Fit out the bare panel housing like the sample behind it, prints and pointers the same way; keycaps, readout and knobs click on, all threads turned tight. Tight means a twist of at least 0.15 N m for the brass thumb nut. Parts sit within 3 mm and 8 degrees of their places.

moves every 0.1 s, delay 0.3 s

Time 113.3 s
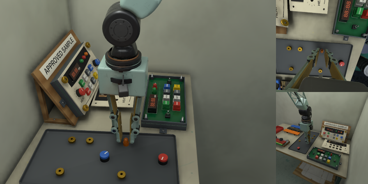C534 R493640398500600500599500487026e569464395

hold
R500500500500500500474
hold
hold
hold
hold
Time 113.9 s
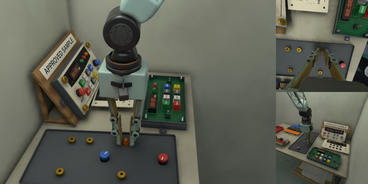C534 R493642398500600500599500487026e568466395

hold
R500499500
R500491500
R501481501
R503469507
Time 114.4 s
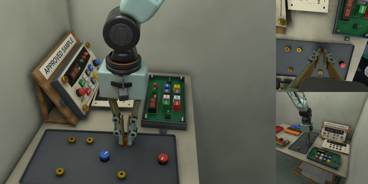C534 R493642398500600500599500487012e568466395

R505465516
R511473534
R515488550
R518498558
R519500559
